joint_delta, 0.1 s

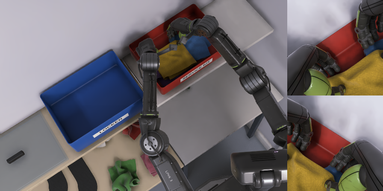R joints 85 12 -29 53 43 -86 16, 694 -138 435, 5 24 -97, 99 13 9, 27, tips 15 26 124, 21 68 125, 4 68 126, -12 69 122, -27 70 109. L joints 99 -2 -67 35 69 -68 30, 697 -37 422, 3 -24 -97, -98 17 -7, 28, tips 15 -25 125, 21 -68 126, 4 -68 125, -13 -69 121, -27 -70 109. Torso joints 468. Base. Camera -19 321 1932, 36 -13 -92, -55 -83 -10

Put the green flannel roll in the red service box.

R500501501505499501501501t500499500i500500500m500500499r500500500l500500500 L500505499512497500507499t500500500i500500500m500499500r500500500l500500500 B500500500
